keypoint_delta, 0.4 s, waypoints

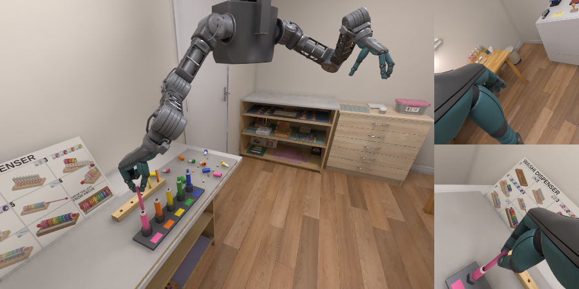R -239 361 463, -3 100 -3, -100 -4 -6, 0, tips 15 36 125, 16 55 127, 7 44 66, -10 42 58. L 603 93 831, 0 100 0, -56 0 83, 96, tips 15 12 123, 21 -106 124, 4 -106 125, -13 -107 122. Base. Camera 570, -1 43 90, 100 1 0

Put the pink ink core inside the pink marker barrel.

R499508502498501499498501499t502508498i501492498m500499501r500500501 L500500500 B500500500
